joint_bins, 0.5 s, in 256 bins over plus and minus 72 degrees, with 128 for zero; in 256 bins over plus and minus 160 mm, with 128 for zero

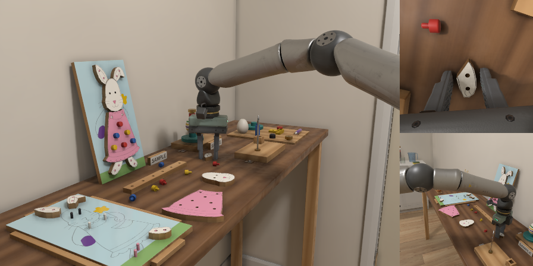R joints 43 69 49 54 -47 73 -116, 675 -281 813, 1 0 -100, 93 37 1, 35. Torso joints 449. Camera 160 632 1129, 50 -84 -23, -86 -51 -1

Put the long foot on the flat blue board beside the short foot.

128 125 128 132 129 127 133 0 128
